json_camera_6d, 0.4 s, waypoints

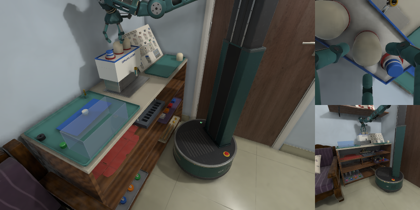R -242 -390 982, 1 79 61, -24 59 -77, 66, tips 0 -41 152, 35 20 152, -36 21 153. Base. Camera 1362, -2 -79 -61
{"arm": {"position": [-0.242, -0.390, 0.982], "rotation": [0.972, 0.132, -0.196, -0.235, 0.593, -0.770], "gripper": 0.066, "thumb": [0.000, -0.041, 0.152], "index": [0.035, 0.020, 0.152], "middle": [-0.036, 0.021, 0.153]}, "base": [0.000, 0.000, 0.000]}

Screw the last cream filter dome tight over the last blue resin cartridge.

{"arm": {"position": [-0.229, -0.445, 1.018], "rotation": [0.994, 0.030, -0.106, -0.102, 0.616, -0.781], "gripper": 0.066, "thumb": [0.000, -0.041, 0.152], "index": [0.035, 0.021, 0.152], "middle": [-0.036, 0.022, 0.153]}, "base": [0.000, 0.000, 0.000]}
